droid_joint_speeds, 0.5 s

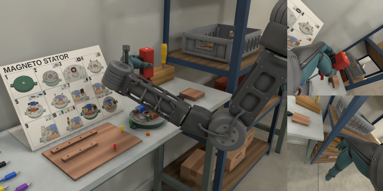R joints 77 31 -103 131 33 -91 103, 385 -28 109, 0 0 -100, 100 1 0, 96, tips 15 -12 123, 21 106 124, 4 106 125, -13 107 122. L joints 3 19 55 96 89 -87 24, 442 508 228, 38 -92 -10, -92 -39 9, 34, tips 1 -22 122, 22 -71 126, 4 -73 126, -13 -75 123. Torso joints 406. Base. Camera -503 779 529, 88 -25 -41, -27 -96 1

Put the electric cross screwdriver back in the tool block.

[0.00, -0.01, 0.00, -0.01, 0.00, 0.00, 0.00, 0.00, 0.000, 0.000, 0.000, 0.000, 0.000, 0.000, 0.000, 0.000, 0.000, 0.000, 0.000, 0.000, 0.01, 0.02, 0.00, 0.01, 0.00, 0.00, 0.03, 0.80, 0.000, 0.000, 0.000, 0.000, 0.000, 0.000, 0.000, 0.000, 0.000, 0.000, 0.000, 0.000, 0.000, 0.000, 0.000, 0.000]
